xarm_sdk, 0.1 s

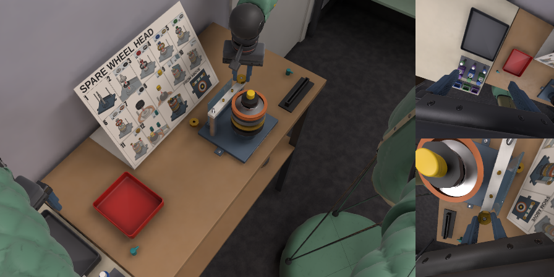R 589 -75 1008, 0 -1 -100, 93 36 0, 27. L 709 594 1185, 0 0 -100, 0 -100 0, 110. Camera 298 659 1903, 26 -47 -84, -88 -47 -1
right.set_servo_cartesian([588.6, -74.8, 1007.9, -179.9, 0.4, 111.1])
right.set_gripper_position(208)
left.set_servo_cartesian([708.5, 593.6, 1185.3, 179.9, 0.1, 0.0])
left.set_gripper_position(850)

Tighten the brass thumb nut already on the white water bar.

right.set_servo_cartesian([587.7, -72.7, 1008.7, -179.9, 0.5, 84.1])
right.set_gripper_position(2)
left.set_servo_cartesian([708.6, 593.5, 1185.5, 179.9, 0.1, 0.0])
